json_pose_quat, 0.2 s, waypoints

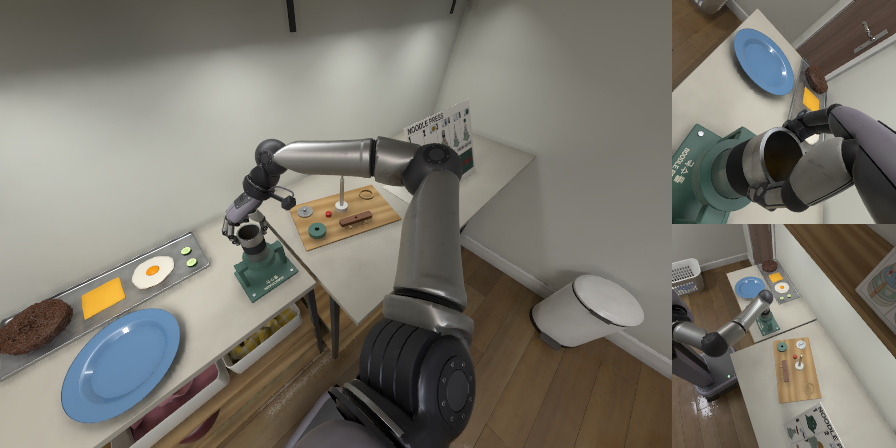R 486 -187 174, 0 0 -100, 40 92 0, 49, tips 13 9 104, 20 70 105, 5 70 105, -8 34 53. Base. Head -49 47. Camera 103 -62 586, 45 -51 -73, -75 -66 0
{"arm": {"position": [0.486, -0.187, 0.174], "rotation": [0.001, -0.204, -0.979, 0.001], "gripper": 0.049, "thumb": [0.013, 0.009, 0.104], "index": [0.020, 0.070, 0.105], "middle": [0.005, 0.070, 0.105], "ring": [-0.008, 0.034, 0.053]}, "base": [0.000, 0.000, 0.000], "head": [-0.851, 0.821]}

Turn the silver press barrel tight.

{"arm": {"position": [0.486, -0.186, 0.174], "rotation": [0.002, -0.308, -0.952, 0.001], "gripper": 0.034, "thumb": [0.015, 0.040, 0.097], "index": [0.019, 0.055, 0.103], "middle": [0.005, 0.053, 0.101], "ring": [-0.008, 0.034, 0.051]}}
